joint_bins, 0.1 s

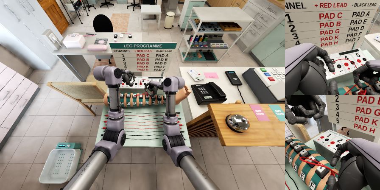R joints 34 -11 88 31 -98 5, 578 -36 991, -33 52 -79, 90 43 -10, 9, tips 15 30 108, 22 65 109, 5 43 70, -12 42 60, -27 38 56. L joints 40 -14 93 15 -100 26, 615 58 1070, -16 -58 -80, -98 5 17, 8, tips 15 -30 108, 22 -63 109, 5 -43 74, -11 -40 66, -27 -37 59. Torso joints 802. Base. Head 0 60. Camera 227 0 1579, 50 0 -87, 0 -100 0

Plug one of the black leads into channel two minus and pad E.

131 128 133 118 123 132 23 128 128 128 128 128 128 128 128 128 128 128 129 128 127 129 128 128 128 128 128 128 20 128 128 128 128 128 128 128 128 128 128 128 128 128 128 128 128 128 128 128 128 128
